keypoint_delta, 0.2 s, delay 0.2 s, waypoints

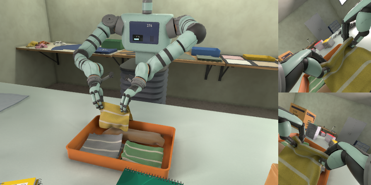R -151 349 707, 37 86 -34, -16 -30 -94, 0, tips 17 37 102, 18 50 106, 4 46 105. L -51 350 682, -24 94 -23, 30 30 91, 0, tips 13 -36 102, 18 -48 105, 5 -45 104. Base. Camera 470, 1 37 93, 100 -3 0

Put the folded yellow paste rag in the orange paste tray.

R490510460500500500500500500t501526484i499476488m501489494 L490510461500500498500500498t505471482i499522488m500510494 B500500500
